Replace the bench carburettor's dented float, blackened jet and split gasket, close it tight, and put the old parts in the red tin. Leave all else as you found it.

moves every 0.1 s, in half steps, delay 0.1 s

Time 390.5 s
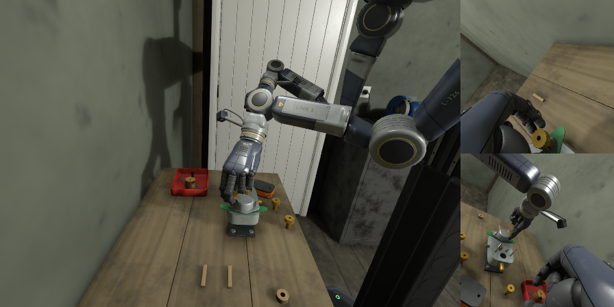C523 R528551445485595473455469416010t515529625i515565625m506543574r490540566l479539559e599544443 L507580371500600500534500594028t515475624i523432626m506431625r490460566l479461560e590535360

L502498498500394500500t500499500i500502500
L502498498500408500500t500495500i500506500m500504500
L502496498500428500500
L504498498500454500500t500495500i500506500m500504500
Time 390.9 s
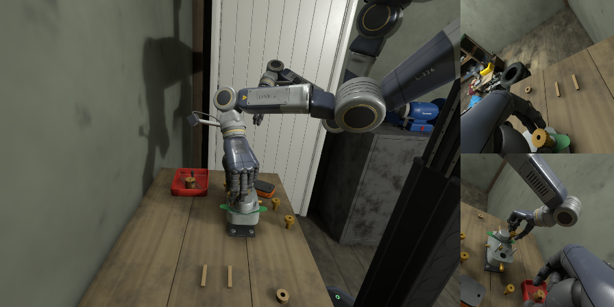C523 R528551445485595473455469416010t515529625i515565625m506543574r490540566l479539559e599544443 L507579371500600500463500593024t515472624i524434626m506433625r490460566l479461560e572520370

L504498500500480500500t500501500i500500499m500505500
L504498500502508500500t500496499i500504499m500502499l500500499
L504498500502536500500t501489497i499507498m500504498r500500497l500500498e533524507
L504500500500564500500t501483495i499510497m500506497l501500497
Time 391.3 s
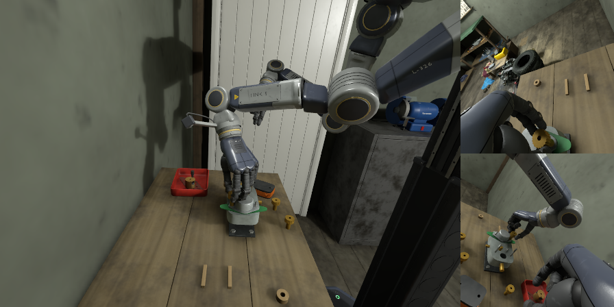C523 R528551444485595473455469416010t515529625i515565625m506543574r490540566l479539559e600544443 L507579371500600500456500590020t515471624i524436626m506435625r490460566l479461559e567515370

L504500498500590500500t501485495r500500497
L504498498500604500500t501485495i498510497m500507497r500500497l501499497
L504498498500608502500r500500497
L504498498500606502500l500500498
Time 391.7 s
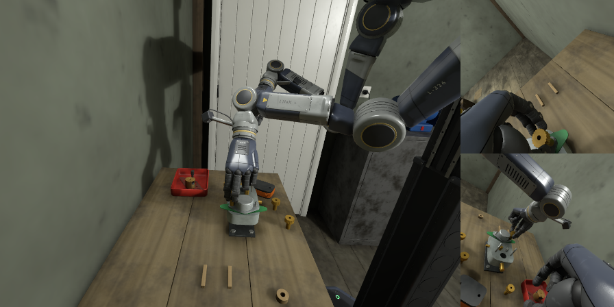C523 R528551445485595473455469416010t515529625i515565625m506543574r490540566l479539559e600544443 L507579371501600500521499598018t516469624i524436626m506436625r490460562l479460556e583529366

L504498498500606500500r500500497l500500498
L502500498500606500500
L502500498500608500500r500499497l500499498
L504498498500606502500
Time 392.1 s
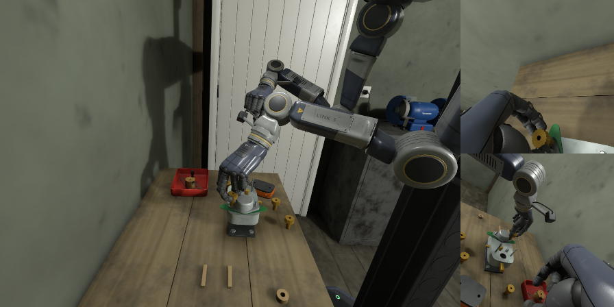C523 R528551444485595473455469416010t515529625i515565625m506543574r490540566l479539559e599544443 L507580371501600500585499552018t516469624i524437626m506436624r490460559l479460553e598541350

L502498498500602502500
L502498498500600500500r499499499l500499498e511506461
L502498498500598500500e491504469
L502498498502598500500e474500474
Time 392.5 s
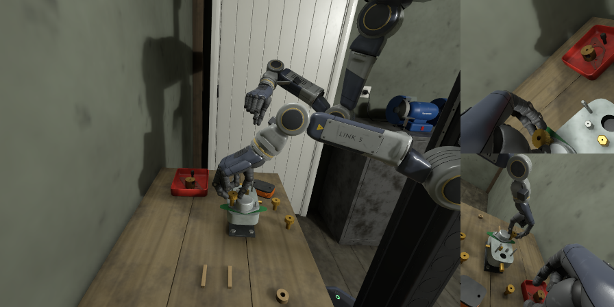C523 R528551444485595473455469416010t515529625i515565625m506543574r490540566l479539559e599544443 L508579371501600500598499478018t516469624i524437626m506436624r490459557l478459552e604544338

L502498500502600500500r500499499e454494478
L502500500502602500500
L502500498500604500500
L502498498500606502500
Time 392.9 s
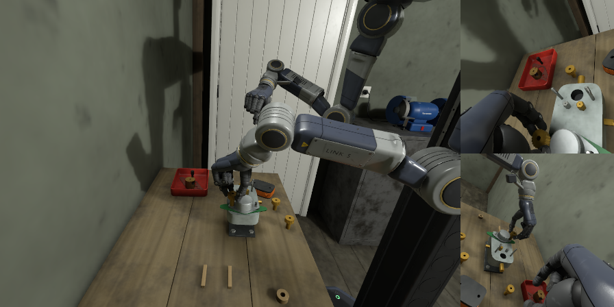C523 R528551444485595473455469416010t515529625i515565625m506543574r490540566l479539559e599544443 L507580371501600500556499417018t516469624i524437626m506436624r490458556l478459551e595543333

L502498500502608500500
L502498500502608500500
L500498500500606500500
L502498500500594500500t500490497i499506498m500503499
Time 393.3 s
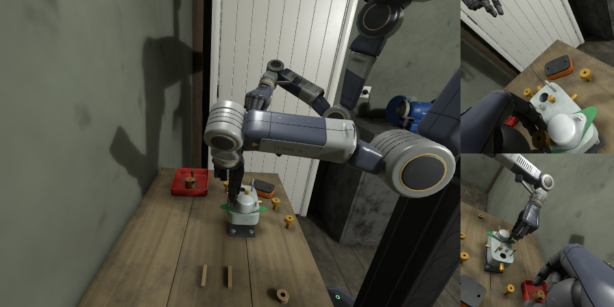C523 R528551444485595473455469416010t515529625i515565625m506543574r490540566l479539559e600544443 L507580371500600500479500402018t516470624i524437625m506436624r490458556l478459551e575535333

L502498500502556500500t500498500i500501500m500501500
L502498500500520502500t500501500i500499500m500499500
Lt500502500i500498500m500498500
L504500498500500500500t500503500i500497500m500496500
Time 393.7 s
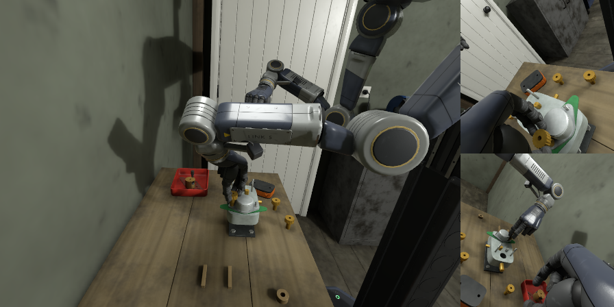C523 R528551445485595473455469416010t515529625i515565625m506543574r490540566l479539559e600544443 L507579371500600500446500416021t516472624i524436626m506435625r490458556l478459551e563527334

L502500498m500497500
Lm500499500
L502498500500486500500t499501500i500498500r500500503l500501504
L504498500500446500500m500499500r500501504l500501503
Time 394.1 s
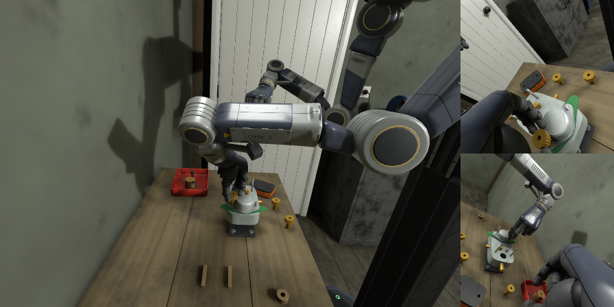C523 R528551444485595473455469416010t515529625i515565625m506543574r490540566l479539559e600544443 L507579371500600500447500415026t516474624i524433626m506432625r490458556l478459551e563527334

L504500498500410500500t499501500r500502507l501502506
L504500498500396500500m500499501r500501504l500500503
L504498498500394502500t500501500r500500504l500500503
L504498500500394500500r500500502l500500502
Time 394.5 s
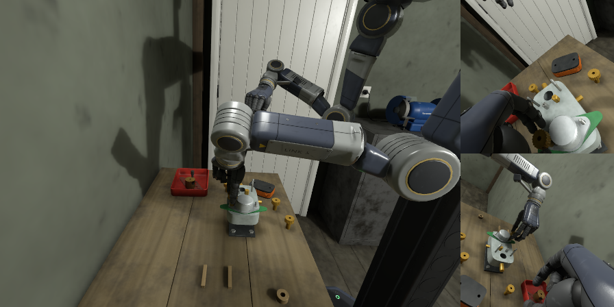C523 R529551444485595473455469416010t515529625i515565625m506543574r490540566l479539559e600544443 L507580371500600500510500401028t515475624i524432626m507431625r490459563l478460556e578537333

L502498500500394500500r500500502
L502500500500396500500r500500502
L502500502500400500500r500500502l501500501e563512507
L502498502500404500500r500501501e543506517
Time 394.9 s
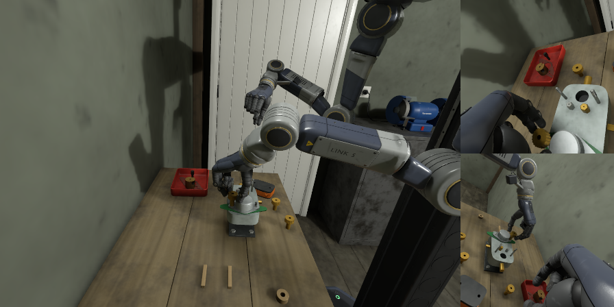C523 R528551444485595473455469416010t515529625i515565625m506543574r490540566l479539559e599544443 L508580370501600500578499437029t515475624i524432626m507431626r490459565l478460558e598543333

L502498502500406500500e526502524
L502500502498404500500l500501501e511498535
L502500502498400500500e494494549
L502500502500396500500
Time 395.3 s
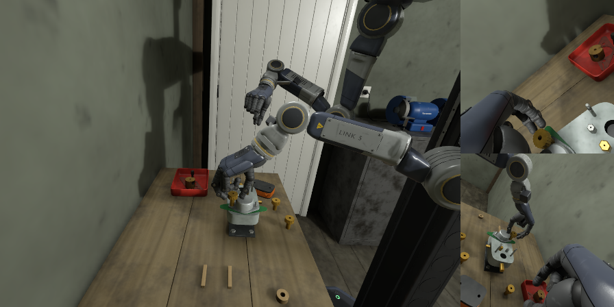C523 R528551444485595473455469416010t515529625i515565625m506543574r490540566l479539559e599544443 L507579371500600500600500505029t515475624i524432626m506431626r490460566l479461559e604544338

L502500502500394500500
L502500502498394498500
L502500502500392498500
L502500502500392498500
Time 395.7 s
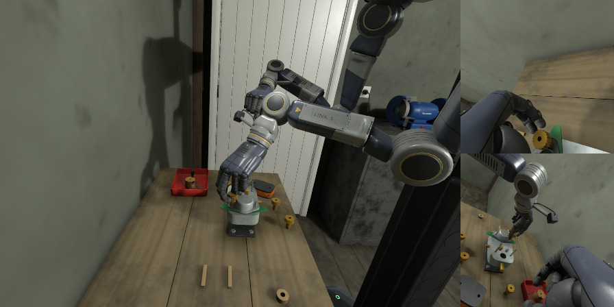C523 R528551444485595473455469416010t515529625i515565625m506543574r490540566l479539559e599544443 L507579371499600501567500574029t515475624i524432626m506431626r490460566l478461560e597540351

L502498500500392498500
L502498500500394498500
L502498498500394498500t500499500i500503500m500502500
L502496498500410500500t500495500i500507500m500506500
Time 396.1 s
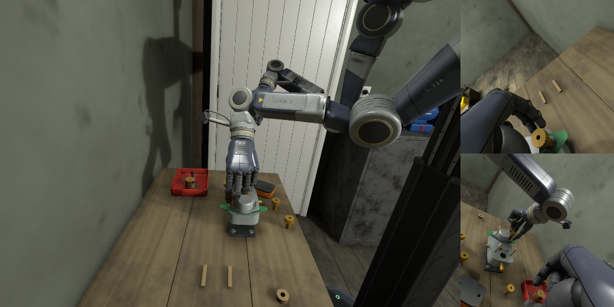C523 R528551445485595473455469416010t515529625i515565625m506543574r490540566l479539559e599544443 L507580371500600500492500600029t515475624i524432626m506431626r490460566l478461560e580527367

L504496498500432500500
L506498498500458500500t500496500i500505499m500501499
L504498500500480500500t500499500i499501499m500500499
L504498500500510500500t501494498i499505498m500505498l500499499
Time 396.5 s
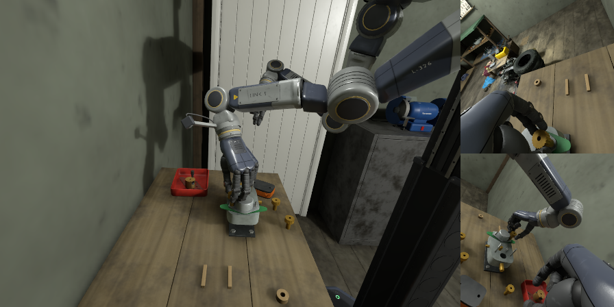C523 R528551444485595473455469416010t515529625i515565625m506543574r490540566l479539559e600544443 L507579371500600500450500587021t515472624i525437626m507434626r490460566l478461560e566515370

L504500500500538500500t502486496i498510497m499510497r500500497l501499498e537528507
L504500500500568500500t502478493i498514496m499513496l501500497
L504500498502594500500t501479493m499511496r500500497l501499497
R502498498 L504500498502608500500r500500497
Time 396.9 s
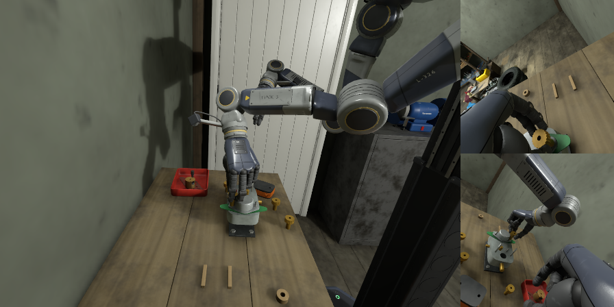C523 R528551445485595473455469416010t515529625i515565625m506543574r490540566l479539559e599544443 L507580371500600500483500599017t517470624i524437626m506437625r490460563l479461557e573521371

L504500500500612500500t500480493r500500497l501500498
L504500500500612502500r500500497l500500498
L504500498500612502500t499480493r500500497l500500498
L504500498500612500500
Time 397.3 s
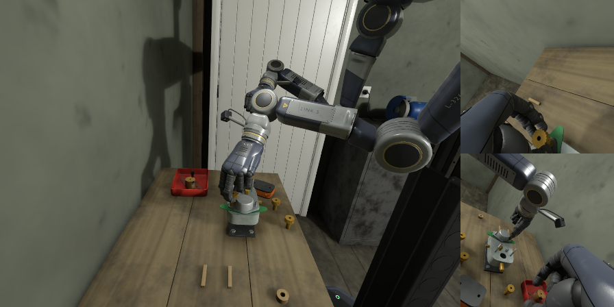C523 R528551445485595473455469416010t515529625i515565625m506543574r490540566l479539559e599544443 L507580371500600501561499579017t517469624i525438626m505437625r490460560l479460554e592537358

L504500498500612500500r500499498l500499498
L504500498500610502500
L504498498500606502500
L504498498500600502500r500499498l500499498e507504457
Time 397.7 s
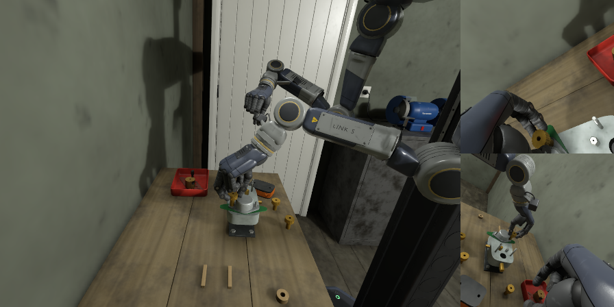C523 R528551445485595473455469416010t515529625i515565625m506543574r490540566l479539559e599544443 L507580371501600500600499509017t516469624i525438625m505437625r490459558l479459552e603543342

L504500498502598502500e487500465
L502500498502598500500e468498475
L502500498500602500500t499480493r499498499
L502500496500606500500e431488490
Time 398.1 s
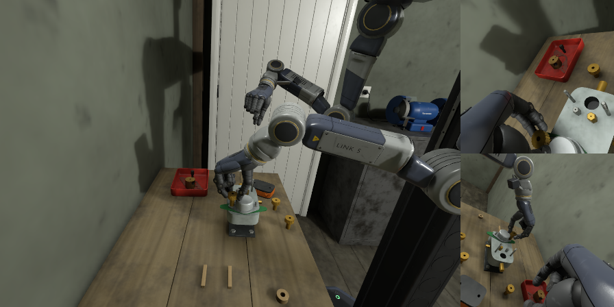C523 R528551444485595473455469416010t515529625i515565625m506543574r490540566l479539559e599544443 L508580371501600499580499440017t516470624i524439625m505437625r490459556l478458551e601544335

L502500498502608500500
L500500496502610500500
L500498498502610500500
L500498498502606500500
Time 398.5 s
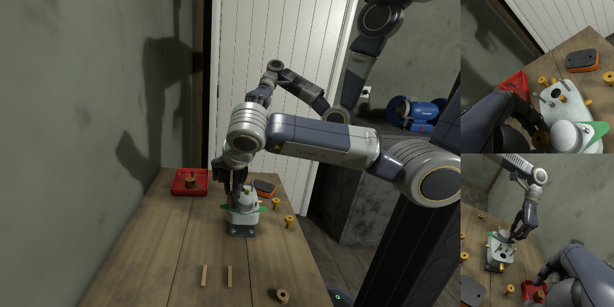C523 R528551444485595473455469416010t515529625i515565625m506543574r490540566l479539559e599544443 L507580371500600500511500401017t516470624i524439625m505438625r490457556l478458551e584539333

L502498498500586500500t499479492m501508497
L502498498500560500500t498486495i498509497m501504498
L504498498500532500500t497484494i498511496m501505498
Lt497482494i498512496m500506498
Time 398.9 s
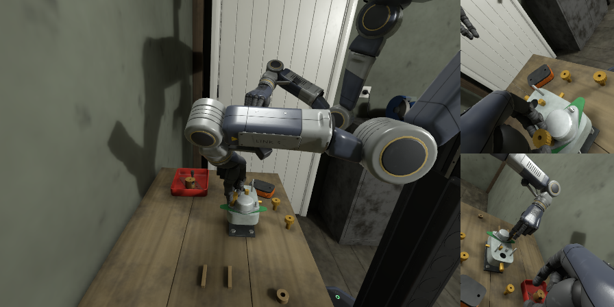C523 R528551445485595473455469416010t515529625i515565625m506543574r490540566l479539559e599544443 L507580371500600500456500410017t516470624i524437626m506438625r490457556l478458551e567530333

Lt498479493i498513496m500507498
Lm500507497
hold
hold
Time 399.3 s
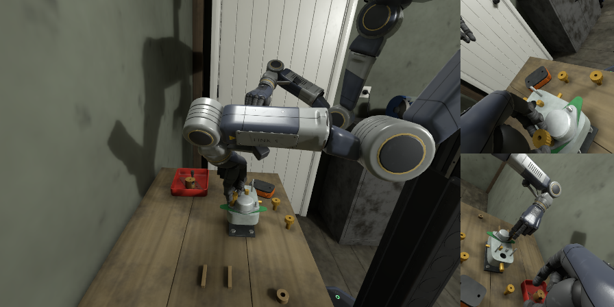C523 R528551445485595473455469416010t515529625i515565625m506543574r490540566l479539559e599544443 L507580371500600500454500411017t515469624i525438626m506438625r490457556l478458551e565529333

hold
hold
hold
hold
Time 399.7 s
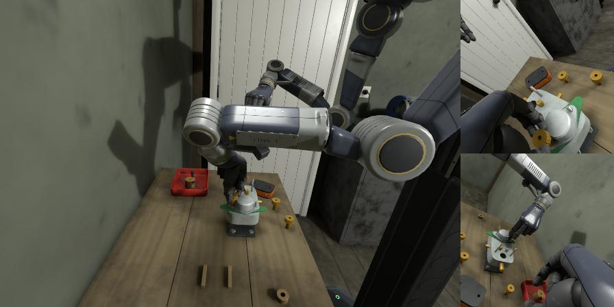C523 R528551445485595473455469416010t515529625i515565625m506543574r490540566l479539559e599544443 L507580371500600500455500411017t515469624i525438626m506438625r490457556l478458551e565529333

hold
hold
hold
hold
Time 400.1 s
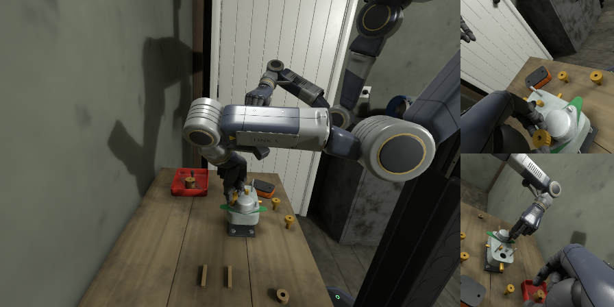C523 R528551445485595473455469416010t515529625i515565625m506543574r490540566l479539559e599544443 L507580371500600500455500411017t515469624i525438626m506438625r490457556l478458551e566529333

hold
hold
hold
hold
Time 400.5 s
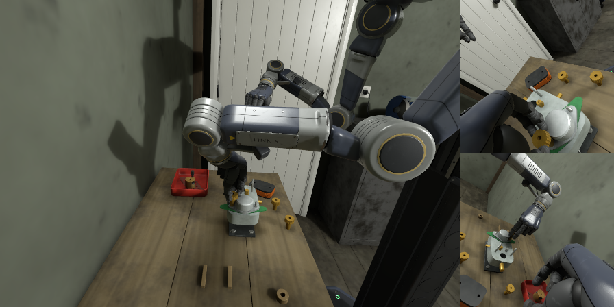C523 R528551445485595473455469416010t515529625i515565625m506543574r490540566l479539559e599544443 L507580371500600500455500411017t514469624i525438626m506438625r490457556l478458551e566529333

hold
hold
hold
hold
hold
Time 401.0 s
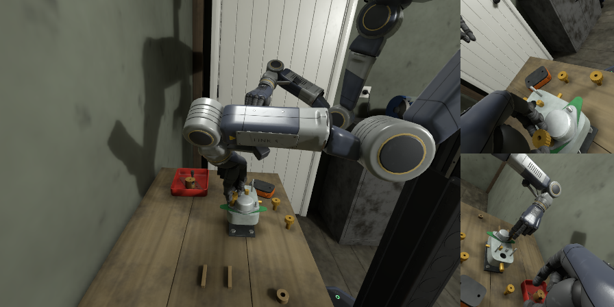C523 R528551445485595473455469416010t515529625i515565625m506543574r490540566l479539559e599544443 L507580371500600500455500411017t514469624i525438626m506438625r490457556l478458551e566529333

L502498500500526500500
L502498500500548500500
L502498498500536500500
L504498498i497514495m500507498
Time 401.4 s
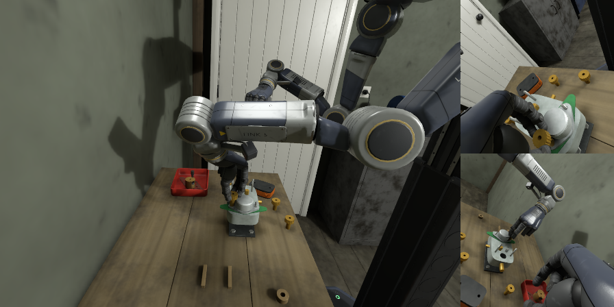C523 R528551445485595473455469416010t515529625i515565625m506543574r490540566l479539559e599544443 L507580371500600500437500422017t516469624i525438626m506438625r490457556l478458551e561525334

hold
hold
hold
hold
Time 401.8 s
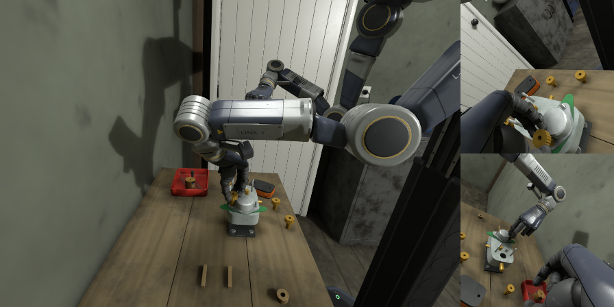C523 R528551445485595473455469416010t515529625i515565625m506543574r490540566l479539559e599544443 L507580371500600500436500423017t516470624i524438626m506438625r490457556l478458551e560524334

hold
L504498498500496500500t498484495i498510497m500505498
L504498498500494500500t499495499i499504499m500502500
L504498498500496500500t500501500i500499500m500499500
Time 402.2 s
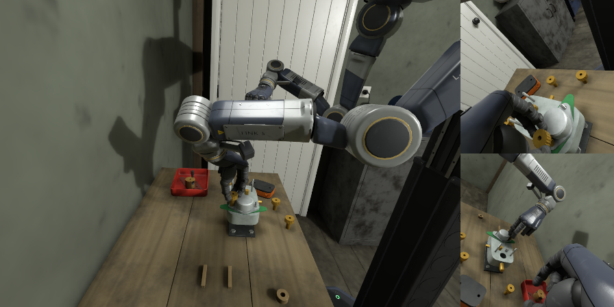C523 R528551445485595473455469416010t515529625i515565625m506543574r490540566l479539559e599544443 L507580371500600500438500422017t515470624i524438626m506438625r490457556l478458551e560525334

Lt500502500i500498500m500498500
Lt500503500i500496500m500497500
Lt500503500i500496500m500496500
Lt500505500i500493500m500493500r500502504l500502504
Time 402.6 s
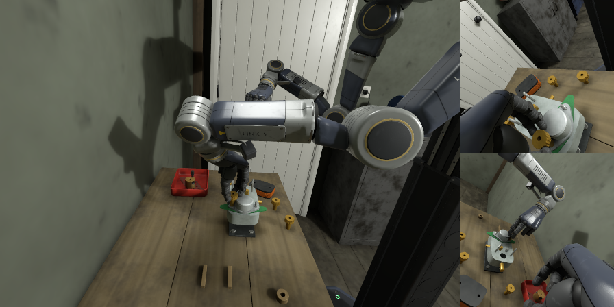C523 R528551445485595473455469416010t515529625i515565625m506543574r490540566l479539559e599544443 L507580371501600500438500421023t515473624i524435626m506435626r490457556l478458551e561525334

Lt500503500i500495499r500501504l500501503
Lm500497499r500502507l501502506
Li499500500l501501503
L502486500r500500504l500500502
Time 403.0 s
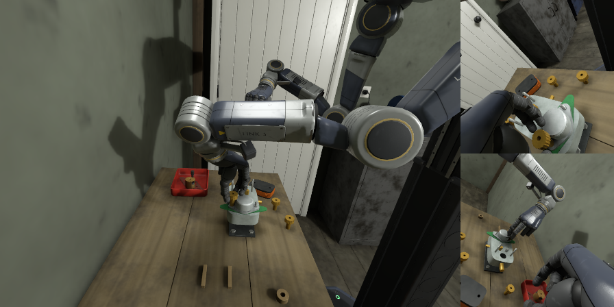C523 R528551444485595473455469416010t515529625i515565625m506543574r490540566l479539559e599544443 L507580371501600500438500421032t515476624i524429625m506429625r490459561l478460555e561525334

L502464500r500500502l500500502
L508456499500498502500t500497500i500501500r500500503l501500503
L520466498500494500500t501490498i500505499m500504499r500500501l501501501
L542488501500486500500t500497499i500503499m500501500r500500501l501500502
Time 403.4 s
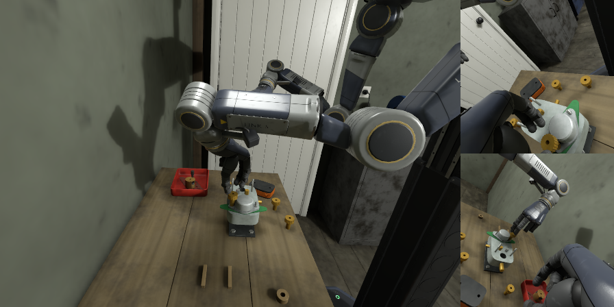C523 R528551445485595473455469416010t515529625i515565625m506543574r490540566l479539559e599544443 L508573371500600500439500421030t515475624i524430626m506430625r490459565l479461558e561526334

L567514505500476500500t500491498i499506499m500505499r500500499l500500499
L591532505500470500500t499505501i500498500m500499501r500500501l500500501
L607540505500464500500
L611542507500462500500
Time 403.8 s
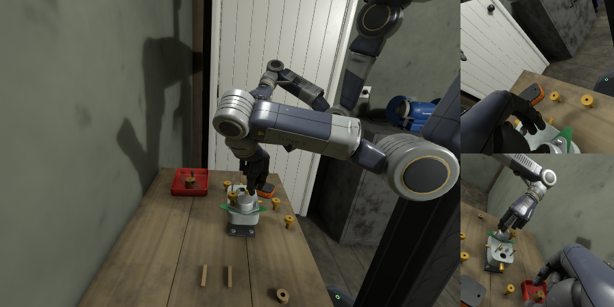C523 R528551445485595473455469416010t515529625i515565625m506543574r490540566l479539559e599544443 L524577372500600500455500411022t515470623i523434625m506432625r490459565l479461559e577536332

L609540507500464500500
L591540505502470500500
L564542503502478500500
L536542503500488498500
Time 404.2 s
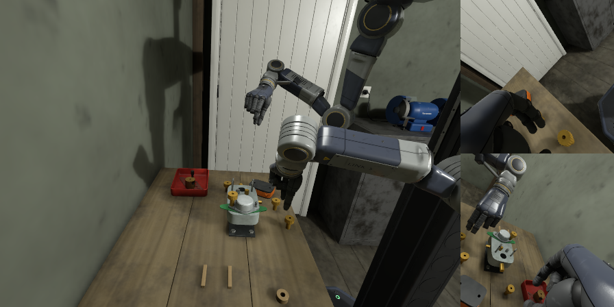C523 R529551444485595473455469416010t515529625i515565625m506543574r490540566l479539559e599544443 L545586373500600500479500402029t515475624i523431625m506431625r490459566l479461559e606544330

L514538501
L504528500500498500500
hold
L502502498
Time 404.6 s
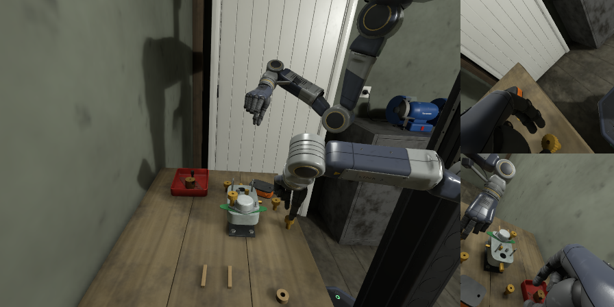C523 R528551444485595473455469416010t515529625i515565625m506543574r490540566l479539559e599544443 L548593374500600500483500401029t515475624i523431625m506431625r490459566l479461559e613544330

hold
hold
hold
hold
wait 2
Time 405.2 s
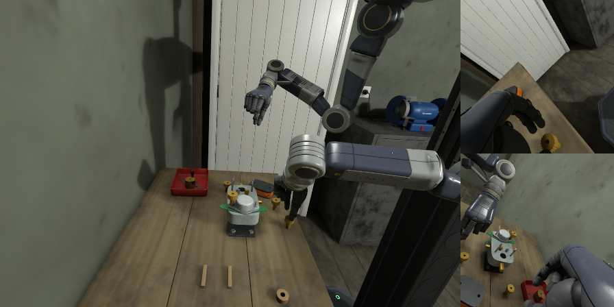C523 R528551444485595473455469416010t515529625i515565625m506543574r490540566l479539559e599544443 L548593374500600500483500401029t515475624i523431625m506431625r490459566l479461559e613545330

L502512498
L502524498
L502526498
L502522498
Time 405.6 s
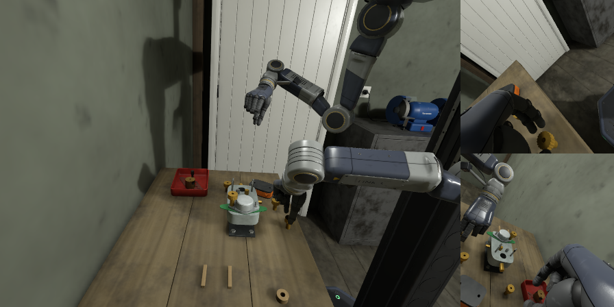C523 R528551444485595473455469416010t515529625i515565625m506543574r490540566l479539559e599544443 L548596374500600500483500401029t515475624i523431625m506431625r490459566l479461559e613545330

L502514498
hold
hold
Lt500496500i500503500m500504500
Lm500505500
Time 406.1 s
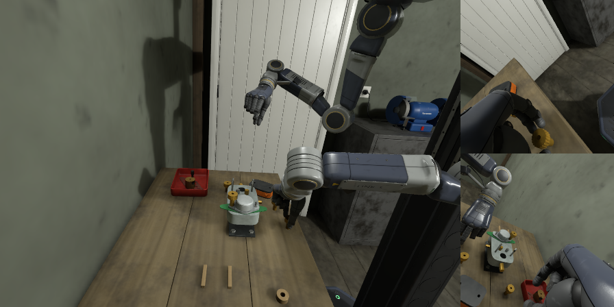C523 R528551444485595473455469416010t515529625i515565625m506543574r490540566l479539559e599544443 L548599373500600500483500401029t515475624i523431625m506431625r490459566l479461559e613544330

L502498500t500496500i500503500
Lt500497500i500504500m500505500
Lt500497500
Lt500501500i500504500m501500500
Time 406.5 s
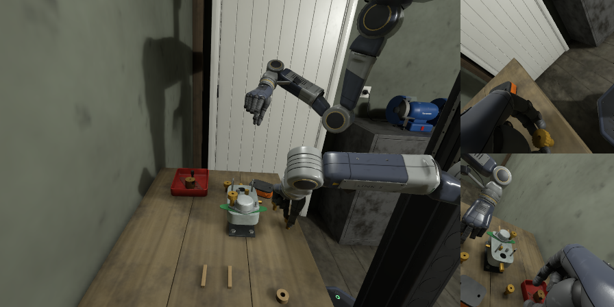C523 R528551444485595473455469416010t515529625i515565625m506543574r490540566l479539559e599544443 L548599373500600500483500401021t515471624i523435625m506435625r490459566l479461559e613544330

Lt500497499i500500499m500502499
Lt501490497i500502499m500505498r500500498l500500499
Lt502484496i499505499m499508497r500500497l501500497
Lt501488497i499504499m500506498
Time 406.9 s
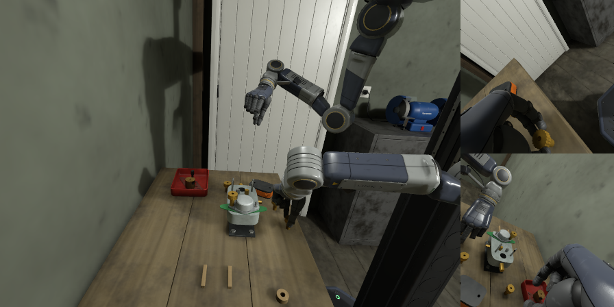C523 R528551444485595473455469416010t515529625i515565625m506543574r490540566l479539559e599544443 L548599373500600500483500401020t515471624i524436625m506437625r490459566l478461559e613545330

Li499505499r500500497l501499497
Li499506498m500507497r500500497l501499498
Ll500500498
Lt501489497r500500497l500500498
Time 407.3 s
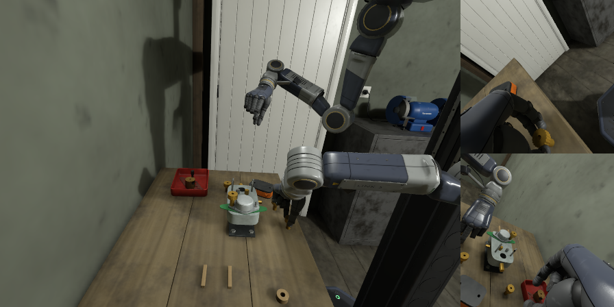C523 R528551444485595473455469416010t515529625i515565625m506543574r490540566l479539559e599544443 L548599373500600500483500401018t515469624i524436625m506437625r490459562l479460556e613544330

Lt501488497l500500498
L502496500r500499497l500499498
L502478500r500499497l500499498
L502458500500498500500
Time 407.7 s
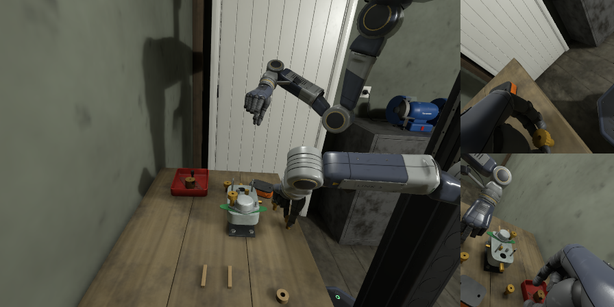C523 R528551444485595473455469416010t515529625i515565625m506543574r490540566l479539559e599544443 L548599373500600500483500401018t515470624i524436625m506437625r490459559l479460553e613545330

L496450498500478500500
L490452497500454500500r500499499l500499499
L484462495500432500500t500486496i499506498m500507497
L480470496500416500500t501485495i499507498m500508497
